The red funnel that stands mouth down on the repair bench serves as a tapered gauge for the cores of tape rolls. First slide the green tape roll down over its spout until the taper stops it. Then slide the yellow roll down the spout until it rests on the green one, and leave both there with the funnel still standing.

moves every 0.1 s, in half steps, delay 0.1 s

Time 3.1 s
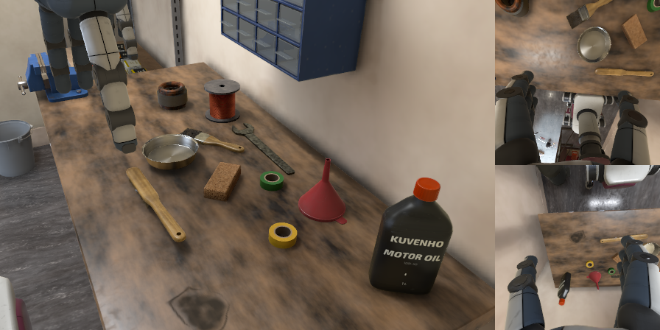C533 R466545344500600500450500587126t500425645i523574647m500574647r477574647e447511270 L438566460500600500550500413126t500576645i523426647m500426647r477426647e364492482

hold
Ri500503499r500503499
Ri500511495r500511495
Ri500520489r500520489
Ri500519489r500519489
Ri500516489r500516489
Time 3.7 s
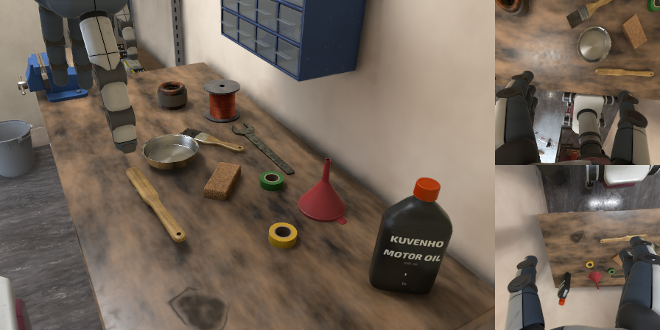C533 R466545344500600500450500587126t500425645i523591638m500574647r477591638e447511270 L438566460500600500550500413126t500576645i523426647m500426647r477426647e364492482

Ri500511491r500511491
Ri500507494r500507494
hold
Rt500501500m500499500
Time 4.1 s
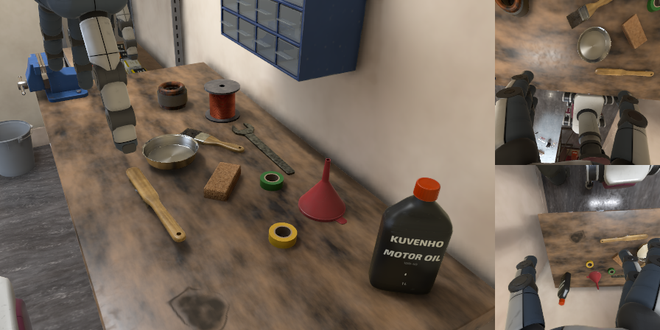C533 R466545344500600500450500587126t500424645i523602629m500574647r477602629e447511270 L438566460500600500550500413126t500576645i523426647m500426647r477426647e364492482

R496496507501500498500t500509500m500491500
R490492517502500497500t500512500m500488500
R492498540503502495500t500511500m500489500
R501512564503502495500t500509499m500490499
R514530581504502493500t500507499m500489499
